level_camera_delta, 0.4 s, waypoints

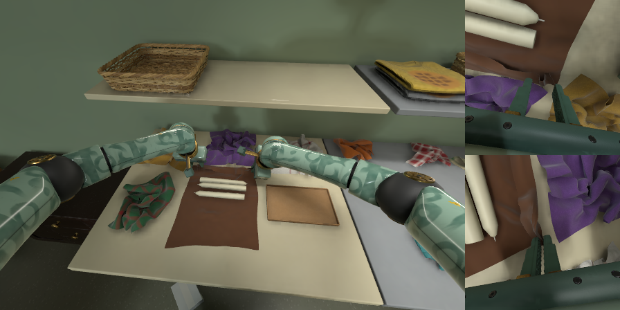R 87 554 461, -17 88 44, 7 -43 90, 6. L -144 550 485, 4 94 34, -100 1 9, 34. Base. Head 6 46. Camera 1406, 0 72 70, 100 0 0

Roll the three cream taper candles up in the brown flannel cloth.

R500500500500500500501 L500517501 B500500500
